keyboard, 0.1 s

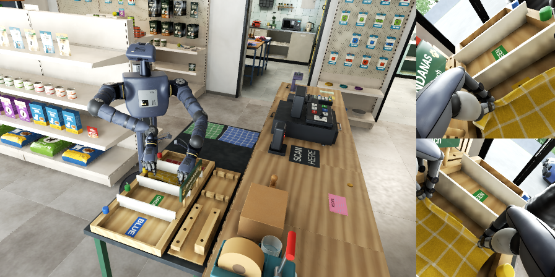R -240 862 1153, 15 98 -12, -13 -10 -99, 0, tips 15 42 126, 16 53 126, 6 45 63, -10 43 56, -22 42 50. L -92 869 1093, -10 99 -6, 33 9 94, 0, tips 17 -39 125, 22 -50 126, 7 -48 126, -10 -43 56, -22 -42 51. Base. Camera 929, 3 49 87, 100 -5 0

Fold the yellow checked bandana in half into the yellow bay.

R> d1 r6 w3 L> d1 r6 w3
